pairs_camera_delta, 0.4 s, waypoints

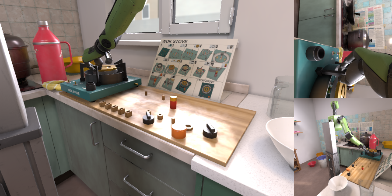R -239 -142 813, 0 38 92, -100 -5 2, 7, tips 14 35 125, 24 56 126, 6 57 126, -10 43 55. Base. Camera 1097, -2 -94 -35

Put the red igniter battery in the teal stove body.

position x=+1 y=-21 z=-10 rotation rx=-0.8 ry=-6.2 rz=-2.7 grip=+10 thumb thumb_x=+1 thumb_y=-3 thumb_z=+0 index index_x=+0 index_y=+6 index_z=+0 middle middle_x=+0 middle_y=+6 middle_z=+0 ring ring_x=+0 ring_y=-3 ring_z=+6 | base forward=+0 left=+0 turn_left=+0.0
